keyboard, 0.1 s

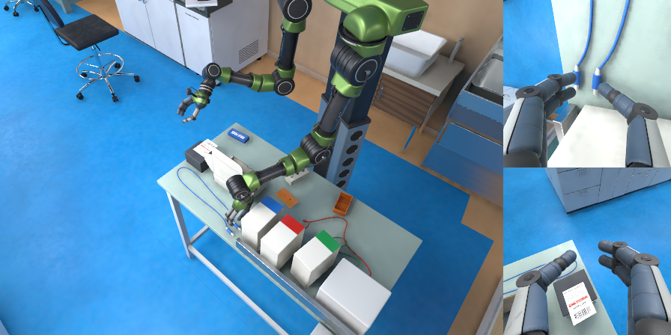R -313 1053 1181, -73 62 -29, -43 -9 90, 30, tips 0 -24 145, 12 23 147, -12 23 146. L -73 1291 780, -31 93 -19, 73 37 58, 30, tips 0 24 146, 12 -23 147, -12 -23 147. Base. Camera 2206, 0 77 64, 100 0 0

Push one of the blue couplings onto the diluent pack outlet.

R> x1 L> f1 x1 thumb 0 -1 0 index 0 1 0 middle 0 1 -1
